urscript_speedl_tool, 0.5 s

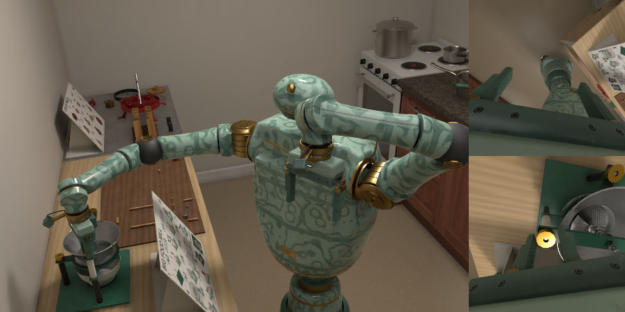R -509 949 1227, 0 100 0, -55 0 84, 37. L 132 623 924, -5 100 -5, -74 0 68, 110. Base. Camera 1168, -3 47 88, 100 6 0

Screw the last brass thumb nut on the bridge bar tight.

speedl(in_tool([0.000, -0.001, 0.000, 0.00, 0.00, -2.18]), a=5) # right
rq_move(170) # right
speedl(in_tool([0.000, 0.000, 0.000, 0.00, 0.00, 0.00]), a=5) # left
rq_move(0) # left
set_base([0.000, 0.000, 0.000])
